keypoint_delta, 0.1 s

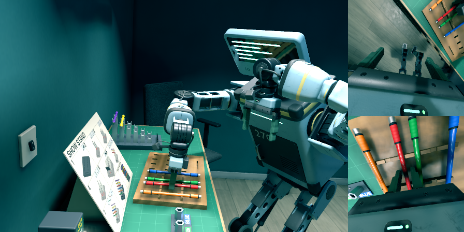R 29 563 1065, -9 100 1, 6 0 100, 24. L 302 311 993, 0 100 0, -53 0 85, 110. Base. Camera 601, 2 27 96, 100 -6 0

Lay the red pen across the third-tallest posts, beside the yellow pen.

R500500500501500524499500476 B500500500
